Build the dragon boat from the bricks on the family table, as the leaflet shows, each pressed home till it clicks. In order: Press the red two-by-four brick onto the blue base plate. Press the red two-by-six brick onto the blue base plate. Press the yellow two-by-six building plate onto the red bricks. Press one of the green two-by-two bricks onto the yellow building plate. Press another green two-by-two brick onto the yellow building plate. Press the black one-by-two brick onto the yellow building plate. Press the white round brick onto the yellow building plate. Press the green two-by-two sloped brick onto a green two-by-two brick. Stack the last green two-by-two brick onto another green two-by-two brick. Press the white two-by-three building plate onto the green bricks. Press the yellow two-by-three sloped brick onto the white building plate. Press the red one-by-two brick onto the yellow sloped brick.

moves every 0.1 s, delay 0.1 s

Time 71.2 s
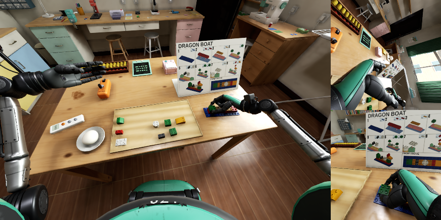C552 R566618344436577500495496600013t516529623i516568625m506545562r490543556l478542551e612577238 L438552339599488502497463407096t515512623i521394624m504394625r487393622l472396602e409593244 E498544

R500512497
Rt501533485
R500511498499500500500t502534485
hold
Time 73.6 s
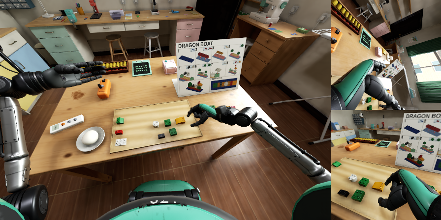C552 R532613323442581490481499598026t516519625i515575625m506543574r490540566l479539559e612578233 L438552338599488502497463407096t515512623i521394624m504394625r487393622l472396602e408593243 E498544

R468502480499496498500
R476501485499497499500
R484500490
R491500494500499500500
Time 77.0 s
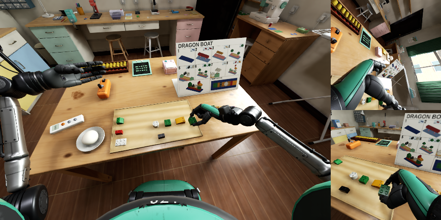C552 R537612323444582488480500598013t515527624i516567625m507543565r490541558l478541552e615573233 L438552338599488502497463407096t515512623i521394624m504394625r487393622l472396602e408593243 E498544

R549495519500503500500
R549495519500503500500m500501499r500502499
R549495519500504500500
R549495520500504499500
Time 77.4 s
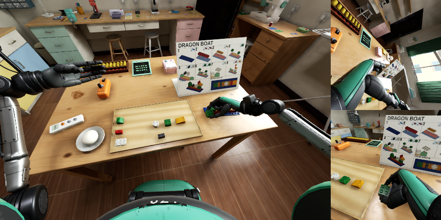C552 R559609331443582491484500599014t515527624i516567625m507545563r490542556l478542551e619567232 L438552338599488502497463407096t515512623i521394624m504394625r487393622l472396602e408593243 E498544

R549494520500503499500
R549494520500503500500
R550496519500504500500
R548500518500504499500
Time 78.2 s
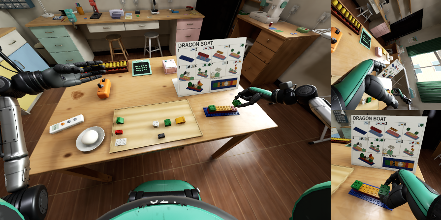C552 R597610346443582496493500600014t515527624i516567625m506545562r490543555l478542551e618567241 L438552338599488502497463407096t515512623i521394624m504394625r487393622l472396602e408593243 E498544

R500509500
R500504500
hold
R500500500
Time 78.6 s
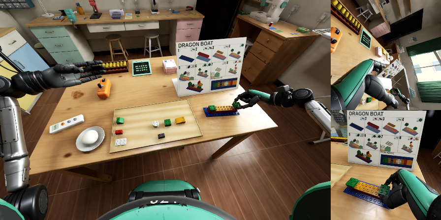C552 R599614347443582497494500600014t515527624i516567625m506545562r490543555l478542551e617569242 L438552338599488502497463407096t515512623i521394624m504394625r487393622l472396602e408593243 E498544

hold
hold
Rt506537483
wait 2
R499501500500501499500
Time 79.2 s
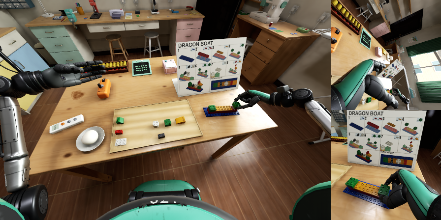C552 R599614347443582497494500600014t516528624i516567625m506545562r490543555l478542551e617569242 L438552338599488502497463407096t515512623i521394624m504394625r487393622l472396602e408593243 E498544

R498502499500502498500
R498504499501502498500
R499504500
R499504500
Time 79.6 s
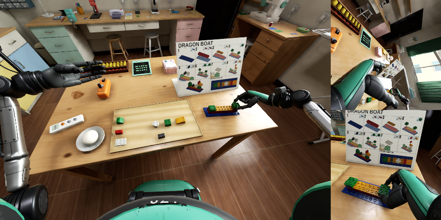C552 R598615347445584498496499600014t517528624i516567625m506545562r490543555l478542551e617569241 L438552338599488502497463407096t515512623i521394624m504394625r487393622l472396602e408593243 E498544

R499503500
R498502500
R499502500
R500502500
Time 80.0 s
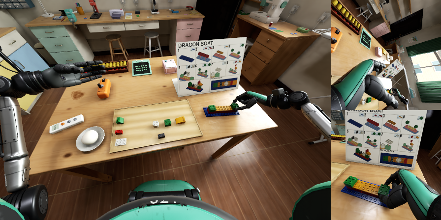C552 R597617347445584499496499600014t517528624i516567625m506545562r490543555l478542551e616570241 L438552338599488502497463407096t515512623i521394624m504394625r487393622l472396602e408593243 E498544

R500504499t504536484
R500506499
R500507499501500500500
R500509498501500500500
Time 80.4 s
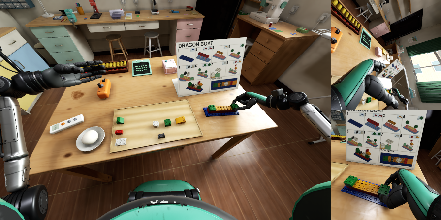C552 R598617347445584499496499600014t517528624i516567625m506545562r490543555l478542551e616570241 L438552338599488502497463407096t515512623i521394624m504394625r487393622l472396602e409593243 E498544

R500511498501500500500
R500512497502500500500
R500513497502501500500
R499513497
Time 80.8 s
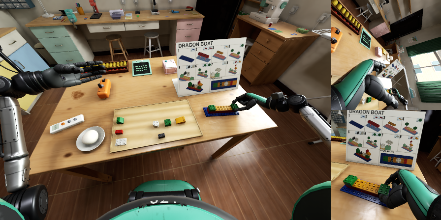C552 R598618347445583503496494600013t518528624i517568625m506545562r490543555l478542551e616572240 L438552338599488502497463407096t515512623i521394624m504394625r487393622l472396602e409593244 E498544

R499513497500500500500
hold
hold
R499507499t500527490i503470489
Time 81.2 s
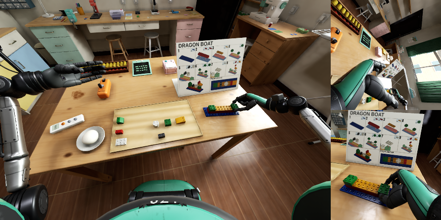C552 R598618347444583505496492600013t519529623i517568625m506545562r490543555l478542551e615573239 L438552338599488502497463407096t515512623i521394624m504394625r487393622l472396602e409593244 E498544

R499502500t500509498i501489498
R499500501t500499500i500501500
R498500500
R499499500t501499500i500502500
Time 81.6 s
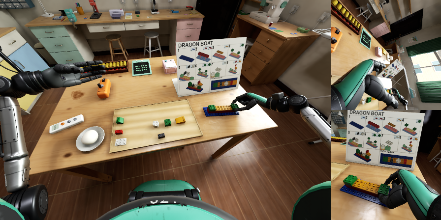C552 R598618347445583503496494600016t518527624i517570626m506545562r490543555l478542551e615572239 L438552338599488502497463407096t515512623i521394624m504394625r487393622l472396602e408593243 E498544

R499497500
R499491499t500496500i500503500
R497486498500499500500t498491500i499506499m500499505r500498504l500499504
R487482496499495500500t497493500m500498507r500499503l500499503e506489499
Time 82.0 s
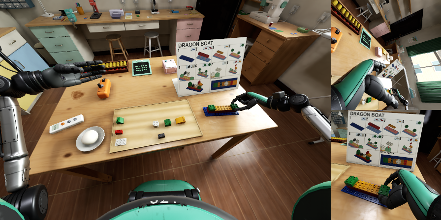C552 R597615346445583503496494600020t519524624i517573626m506545563r490543556l478542551e616571238 L438552338599488502497463407096t515512623i521394624m504394625r487393622l472396602e408593243 E498544

R475482493499490499500i498502500m500499508r500498507l501498506
R463487489500483498500i499498500m500500506r500499504l500500503
R454495486499477498500t499500500m500500505l500501503
R449499485499475498500r500500502l500500502
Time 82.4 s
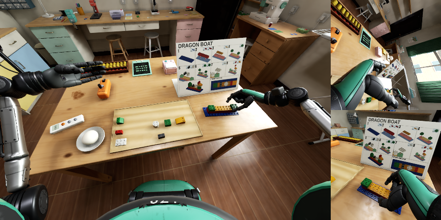C552 R585610343447584492477495597026t516519624i515575625m507544572r490541562l478540556e618568239 L438552338599488502497463407096t515512623i521394624m504394625r487393622l472396602e408593243 E498544

R449500485500474498500
R449501484500474498500r500500502
R449501484500474498500r500500502l501500501
R448501484500475498500
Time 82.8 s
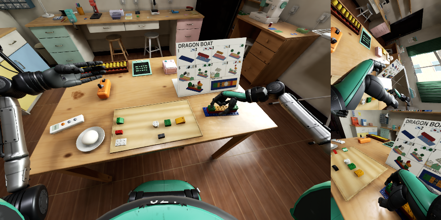C552 R565610336455586475446496584025t516519624i515575625m506543574r490541564l478540558e614572246 L438552338599488502497463407096t515512623i521394624m504394625r487393622l472396602e408593243 E498544

R448501485500475498500r500500502l500500501
R448501485501475498500l500499501
R448500484501475498500
R448500483501475499500
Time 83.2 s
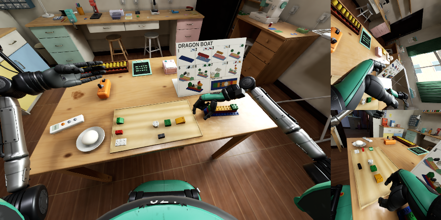C552 R543611329471587461418498557025t516519624i515575625m506543574r490541566l478540559e606577257 L438552338599488502497463407096t515512623i521394624m504394625r487393622l472396602e408593243 E498544

R448501483501475499500
R448501483501475498500
R448501483502475498500
R448501483502475499500
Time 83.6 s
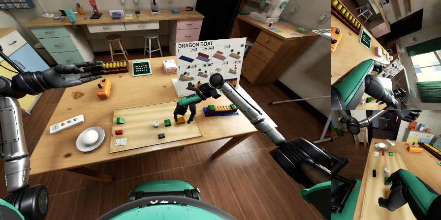C552 R518611320492589454402500517025t516519624i515575625m506543574r490541566l479539560e592580270 L438552338599488502497463407096t515512623i521394624m504394625r487393622l472396602e408593243 E498544

R449501483502475499500
R456502485502478499500
R464503488501483500500
R477505492501490500500
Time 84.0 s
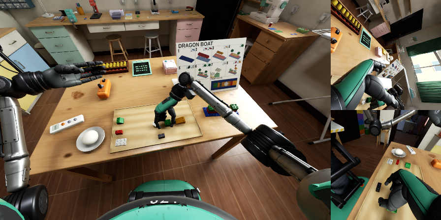C552 R499612314510590457402502482025t516519624i515575625m506543574r490541566l479539560e575581281 L438552338599488502497463407096t515512623i521394624m504394625r487393622l472396602e409593243 E498544

R487506495501496500500
R495505498
R499501499500500501500
hold
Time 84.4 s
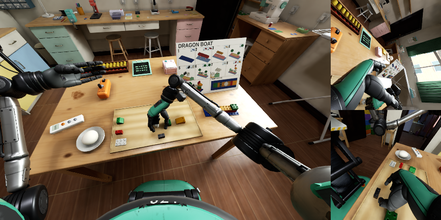C552 R494614312512590458403502476025t516519624i515575625m506543574r490541566l479539560e568581283 L438552338599488502497463407096t515512623i521394624m504394625r487393622l472396602e408593243 E498544

hold
R500500500
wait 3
R502502494
R505504489499500501500
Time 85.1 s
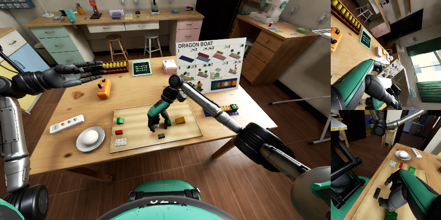C552 R494614312512590458403502476025t516519624i515575625m506543574r490541566l479539560e569581282 L438552338599488502497463407096t515512623i521394624m504394625r487393622l472396602e408593243 E498544

R506509488499499501500
R505512490
R503513494
R501512497t500502500i500498500
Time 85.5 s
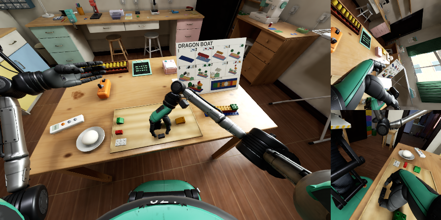C552 R495618307511590458403500475025t515519624i515575625m506543574r490541566l479539560e572583279 L438552338599488502497463407096t515512623i521394624m504394625r487393622l472396602e408593243 E498544

R500509499t500504500i500496500
R500505500i500496500
Rt499504500i499496500
R500501500i499496500
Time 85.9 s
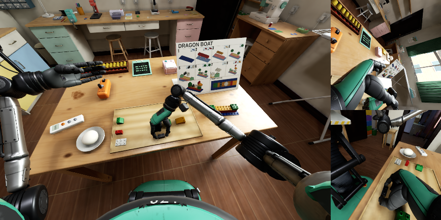C552 R496622307511590458403501475020t516522624i515571625m507543574r490541566l479539560e572584278 L438552338599488502497463407096t515512623i521394624m504394625r487393622l472396602e408593243 E498544

Rt500503500i500495500
Rt500503500i500495500
Rt500499500i500499500
Rt501513497i502486496m500500499r500500498l500500499
R501498500t503528491i505472489m500500497r500500497l501500497
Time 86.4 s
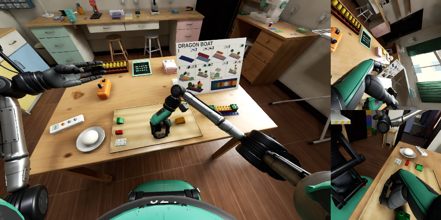C552 R496622307511590458403501475017t515523624i515568626m507543574r490541566l479539560e572584278 L438552338599488502497463407096t515512623i521394624m504394625r487393622l472396602e408593243 E498544

R501492500t504538485i507464483
R504486502500501501500m500500497r500500497l501501497
R513483507500507501500t504537485i505464483m500500497r500500497l501500497
R523483512500513500500m500500497e526495495
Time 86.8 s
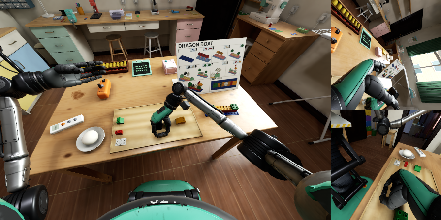C552 R497618307510590458403500477014t515526624i515566625m507543570r491541563l479540556e573584278 L438552338599488502497463407096t515512623i521394624m504394625r487393622l472396602e409593243 E498544

R534486516499520500500t505537484m500500497r499500497l500500498
R542490520499526500500
R545494521500529500500m500500497r500500497l500500498
R546495521500529500500
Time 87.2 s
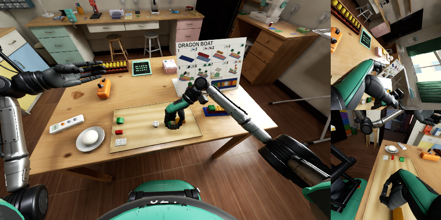C552 R512612315496590456400500510014t515526624i516566625m507543567r490540559l479540554e587582273 L438552338599488502497463407096t515512623i521394624m504394625r487393622l472396602e408593243 E498544

R545496521500529500500m500500497r500501498l500501498
R545496521500528500500
R545496520500528500500
R544495520500528500500m500501499r500501499l500501499
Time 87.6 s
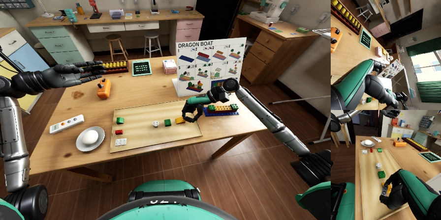C552 R529611323480590461411500546014t515526624i516566625m507544564r490541557l479540552e602579261 L438552338599488502497463407096t515512623i521394624m504394625r487393622l472396602e408593243 E498544

R544495520500529500500
R544495520500529500500
R544496520500528500500t506536484m500501499r499501499l500501500
R544496520500528500500
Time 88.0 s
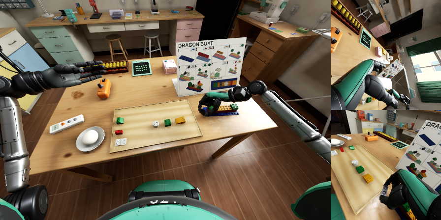C552 R550609334463590475444500583014t515526624i516566625m507544563r490542557l478541551e612573250 L438552338599488502497463407096t515512623i521394624m504394625r487393622l472396602e408593243 E498544

R543497520500529500500
R542498519500528500500
R536502516500523499500
R527506513500518499500
